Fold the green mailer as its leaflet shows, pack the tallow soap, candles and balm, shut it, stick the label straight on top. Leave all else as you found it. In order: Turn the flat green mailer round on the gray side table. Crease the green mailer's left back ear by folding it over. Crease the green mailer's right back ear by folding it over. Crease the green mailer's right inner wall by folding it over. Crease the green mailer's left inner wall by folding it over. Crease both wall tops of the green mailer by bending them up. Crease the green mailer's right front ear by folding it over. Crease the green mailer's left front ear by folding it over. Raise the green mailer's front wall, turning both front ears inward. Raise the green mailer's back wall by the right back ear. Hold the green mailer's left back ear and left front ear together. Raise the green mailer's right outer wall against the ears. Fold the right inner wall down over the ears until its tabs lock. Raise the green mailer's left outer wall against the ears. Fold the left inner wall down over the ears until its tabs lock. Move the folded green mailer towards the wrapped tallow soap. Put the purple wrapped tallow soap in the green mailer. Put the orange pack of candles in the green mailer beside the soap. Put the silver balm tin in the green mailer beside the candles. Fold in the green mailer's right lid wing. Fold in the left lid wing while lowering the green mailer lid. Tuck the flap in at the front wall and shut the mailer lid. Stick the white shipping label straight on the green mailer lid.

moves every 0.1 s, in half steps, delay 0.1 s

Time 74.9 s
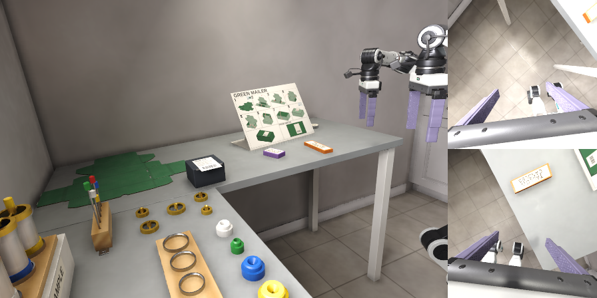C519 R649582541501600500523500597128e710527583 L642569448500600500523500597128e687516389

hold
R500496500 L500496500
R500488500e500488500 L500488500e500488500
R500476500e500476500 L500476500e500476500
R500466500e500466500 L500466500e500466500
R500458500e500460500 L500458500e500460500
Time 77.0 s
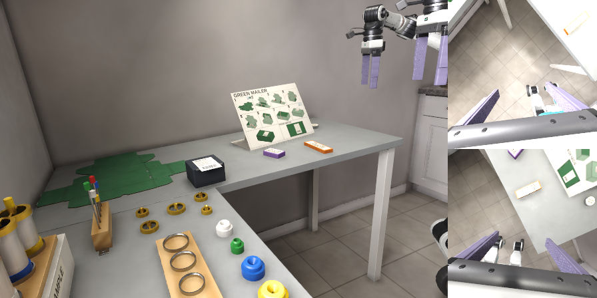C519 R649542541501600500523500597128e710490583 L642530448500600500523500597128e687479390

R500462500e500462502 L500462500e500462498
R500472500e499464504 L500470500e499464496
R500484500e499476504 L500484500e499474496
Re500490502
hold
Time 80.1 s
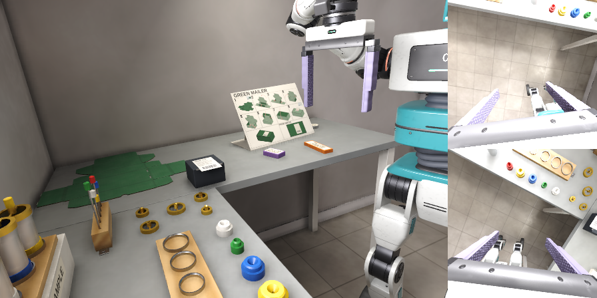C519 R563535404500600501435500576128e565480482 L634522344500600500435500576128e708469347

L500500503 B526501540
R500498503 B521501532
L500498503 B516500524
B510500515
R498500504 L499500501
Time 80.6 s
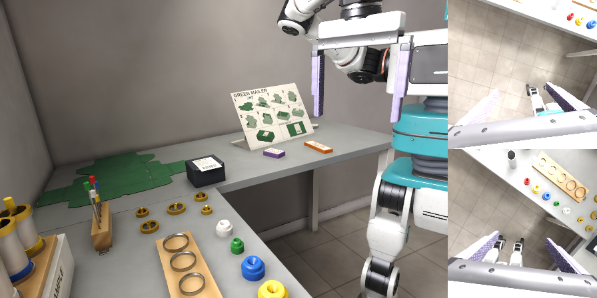C519 R562535381500600501425499567128e554480456 L641522331500600500425500567128e714469343

B502500497
L500498503 B505500489
R499500499 B510500482
B514500475
B518499468
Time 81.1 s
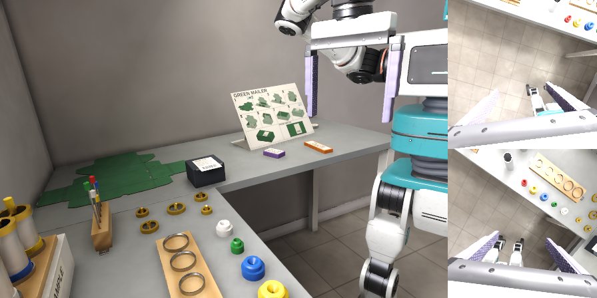C519 R557535383500600500428500569128e552480456 L634522330500600500428500569128e709469340

R499500501 L497500500 B521499461
B524499454
B527499448
B531498443
R499500502 B533498438
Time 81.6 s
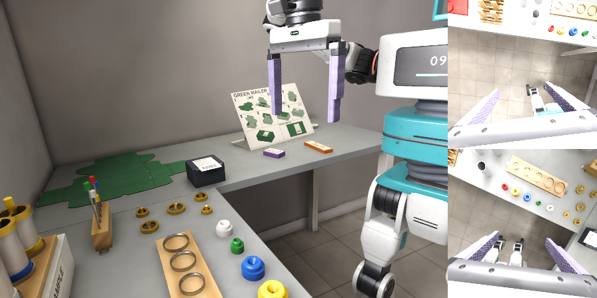C519 R538535394500600500441500580128e545480466 L605522329500600500441500581128e682469327

B536498433
L499500502 B538498429
B540497425
B541497422
B542497420
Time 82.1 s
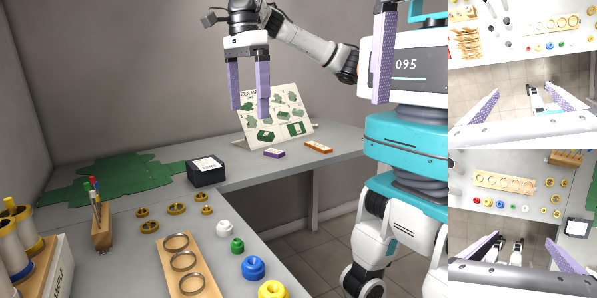C519 R512535417500600500464500593128e538480485 L558522336500600500464500593128e634469314

B543497419
B543496418
B544496417
B544497418
B543497419
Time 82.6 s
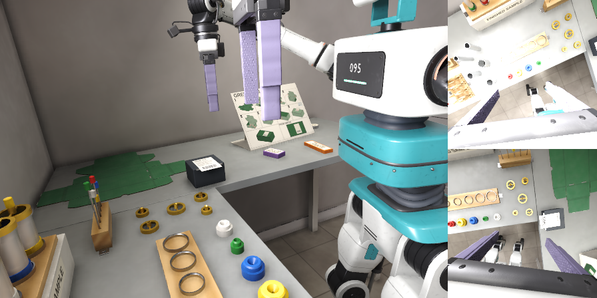C519 R490535453500600500495500600128e536480508 L510522361500600500495500600128e575469316

R502500500 B542497420
B541497423
B539497426
R500500500 B537497429
B535498433
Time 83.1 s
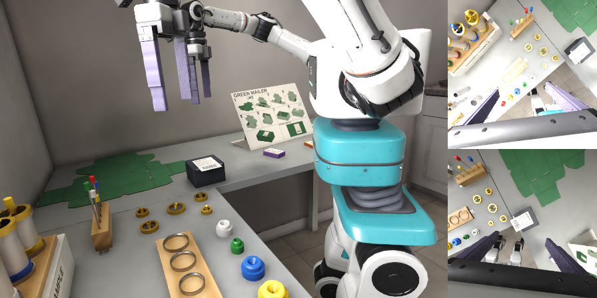C519 R481535490501600500525500597128e542480530 L473522397500600500525500597128e521469335

B533498439
B530499444
B527499449
B523499455
B520499462
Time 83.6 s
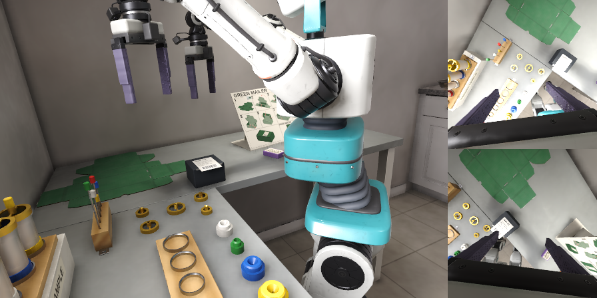C519 R482535519501600500545500589128e550480545 L453522430500600500545500589128e485469360

R501500497 B517500469
L501500497 B513500476
B509500483
R499498498 L502498496 B505500491
L501498497
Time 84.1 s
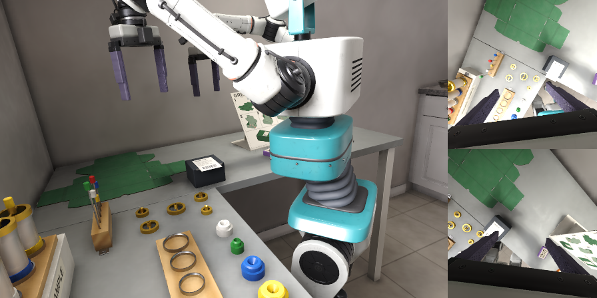C519 R484535531501600500554500584128e555480551 L447522445500600500554500584128e470469375

hold
hold
hold
hold
E500506
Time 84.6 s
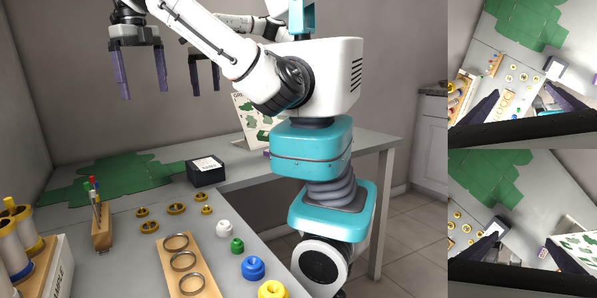C519 R484535531501600500554500584128e555480551 L447522445500600500554500584128e470469375

E501527
E501558
E502588
E502602
E502594
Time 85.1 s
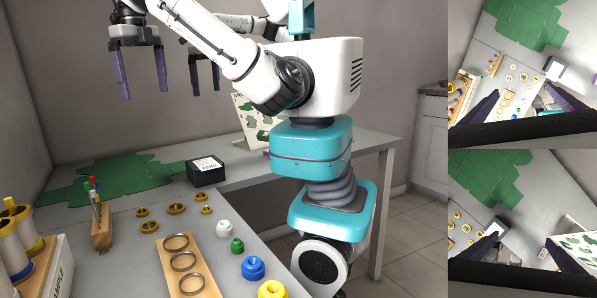C519 R484535531501600500554500584128e555480551 L447522445500600500554500584128e470469375

E501566
hold
hold
hold
hold
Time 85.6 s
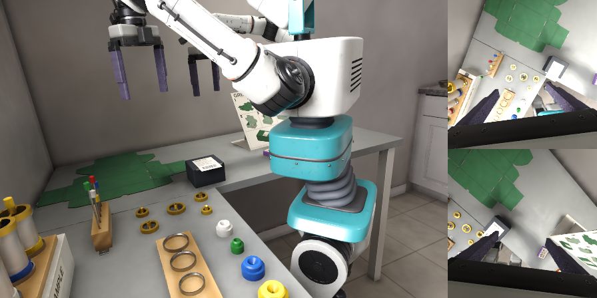C519 R484535531501600500554500584128e555480551 L447522445500600500554500584128e470469375

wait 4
B501500500
B503500500
B505500500
B507500500
B508500500
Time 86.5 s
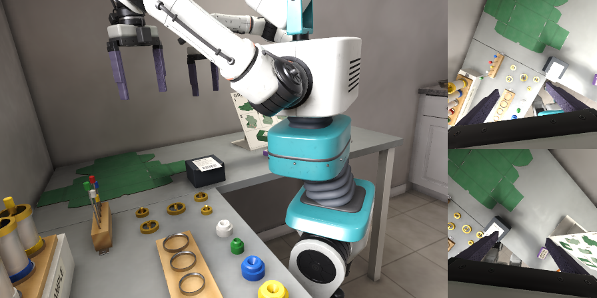C519 R483535532501600500554500584128e554480552 L446522446500600500554500584128e469469376

B508500500
B509500500
B510500500
B510500500
B510500500
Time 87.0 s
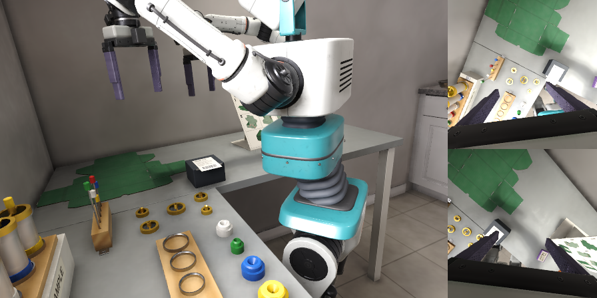C519 R478535535501600500554500584128e549480555 L441522449500600500554500584128e464469379

B510500500
B509500500
B509500500
B508500500
B507500500
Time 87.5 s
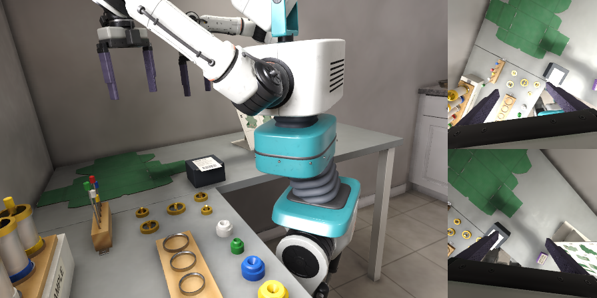C519 R474535537501600500554500584128e546480557 L437522451500600500554500584128e460469381

B506500500
B505500500
hold
B501500500
hold
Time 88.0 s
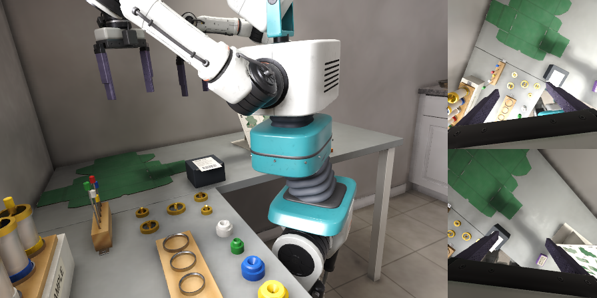C519 R472535539501600500554500584128e543480559 L435522453500600500554500584128e458469383

hold
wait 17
L499502506501502502500
L496506512502506503500
L494510520504512507500
L491514530505516508500
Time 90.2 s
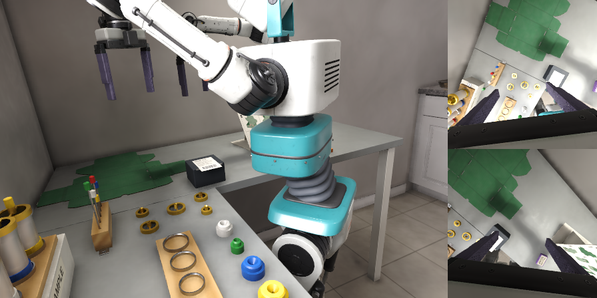C519 R472535539501600500554500584128e543480559 L434523454499600501556500583128e458469383

L489516538508520512500e499496510
L487520546509524513500e502494511
L489520553511530517500e499498513
L490524561512534518500e495502515
L491524570514540522500e495502518
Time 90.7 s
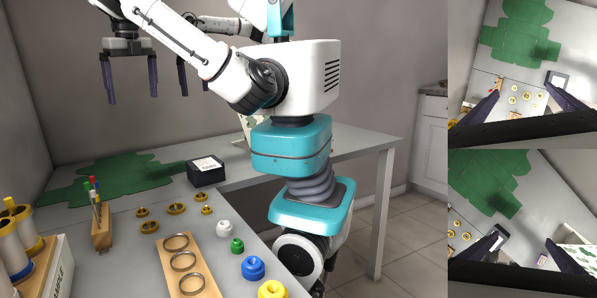C519 R472535539501600500554500584128e543480559 L432528465488599509572502569128e457469386

L493524578514548525500e496502519
L498522585514556529500e494502520
L499522591513564535500e493504519
L504520595513574542500e491506520
L510514593511584550500e491510515
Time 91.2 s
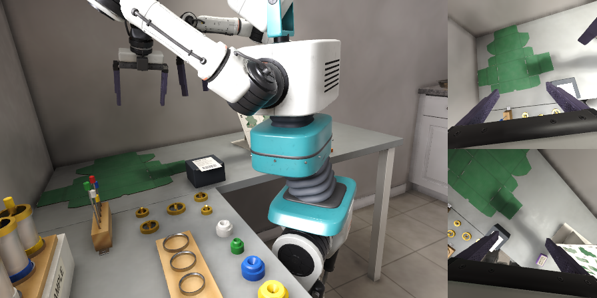C519 R472535539501600500554500584128e543480559 L430534487473592530594518529128e455469392

L519508592508590557500e489512512
L530502588507594562500e490512511
L538496580506594568500e490512507
L543490570509588568500e488514503
L537480557511576564500
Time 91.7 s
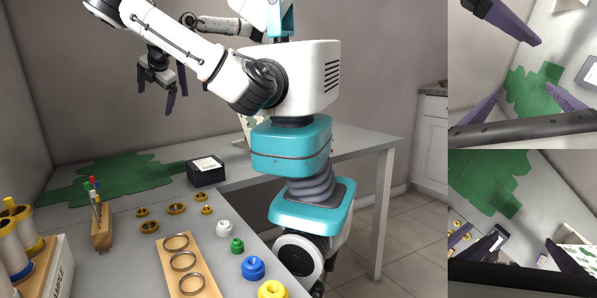C519 R472535539501600500554500584128e543480559 L436536512467572562563565457128e453472397

L519456540519564559500
L494420520533552548500e490526440
L477390494544542536500e494534413
L476378470547538529500
L490384459545538533500
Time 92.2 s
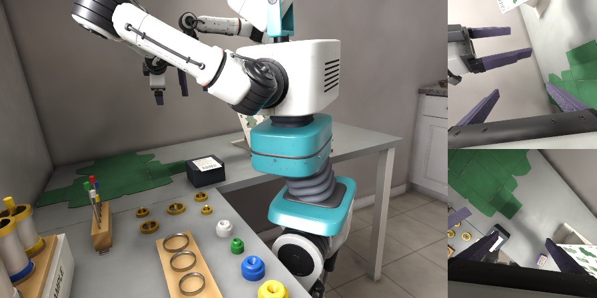C519 R472535539501600500554500584128e543480559 L439520520481538590494591460128e450478386

L520406465538544552500
L560452483526554576500
L592506498514560591500
L608550501503562593500
L607580493498564589500
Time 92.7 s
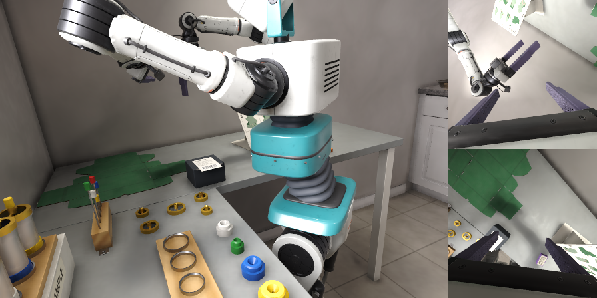C519 R472535539501600500554500584128e543480559 L449502513516511598434575503128e451484374

L596598479496566586500
L580612462493568581500
L562616448491570575500
L541616435491570570500
L516606430490570569500
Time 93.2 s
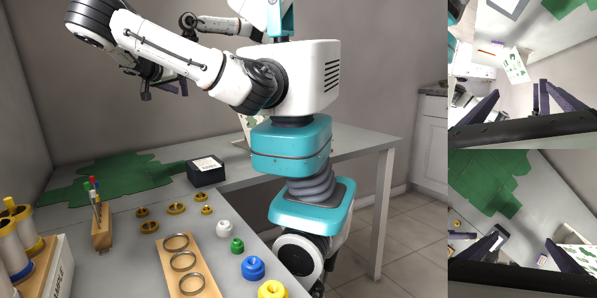C519 R472535539501600500554500584128e543480559 L473529506552544573416510554128e449480385

L495588429491568568500
L472568435494568564500
L452550441496566560500
L437530448496564557500
L428514456495560555500
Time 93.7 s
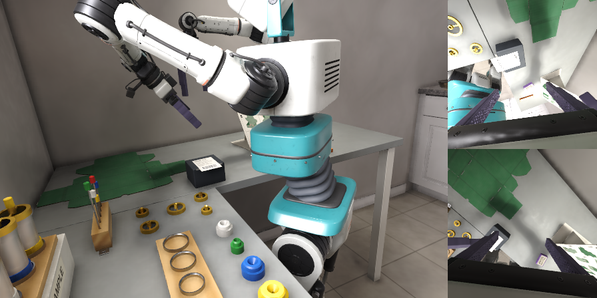C519 R472535539501600500554500584128e543480559 L470551488548581534472477593128e450477393

L427502464494556549500
L427492469492550543500
L430486474492544539500
L437482476490536533500
L446480480491530527500
